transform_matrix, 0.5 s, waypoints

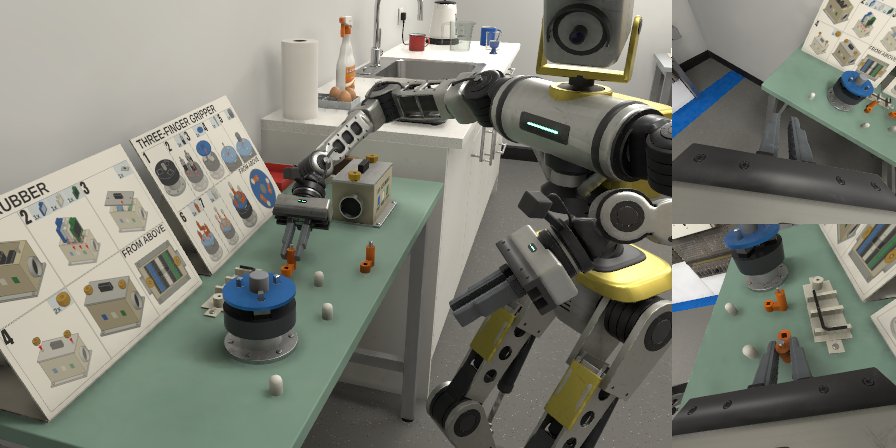R 478 -248 49, 52 62 -58, 77 -64 1, 16. L 471 285 205, 75 -32 -58, -39 -92 0, 13. Base. Camera 908 828 603, -40 -83 -39, -90 43 1
right matrix: 0.370 0.767 0.524 0.478 0.449 -0.642 0.622 -0.248 0.814 0.005 -0.581 0.049; gripper: 0.016
left matrix: 0.531 -0.391 0.752 0.471 -0.223 -0.921 -0.321 0.285 0.817 0.002 -0.576 0.205; gripper: 0.013
base: 0.000 0.000 0.000

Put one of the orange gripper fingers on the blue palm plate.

right matrix: 0.538 0.649 0.537 0.514 0.334 -0.749 0.572 -0.237 0.774 -0.129 -0.620 0.122; gripper: 0.000
